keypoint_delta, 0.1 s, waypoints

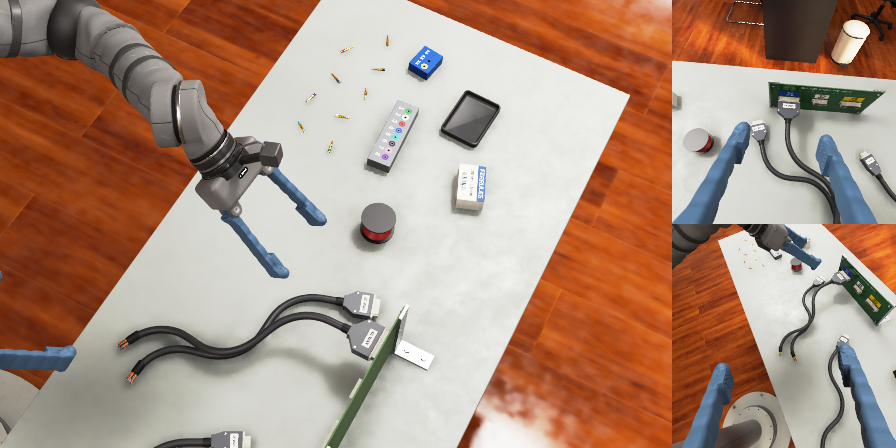R -315 1216 579, 45 74 49, 72 2 -70, 124. L 3 1345 768, 61 72 -33, -52 5 -85, 80. Camera 1563, 4 86 51, 100 -4 0

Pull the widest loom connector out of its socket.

R500500500500500500500500500 L550538465484515510479521513
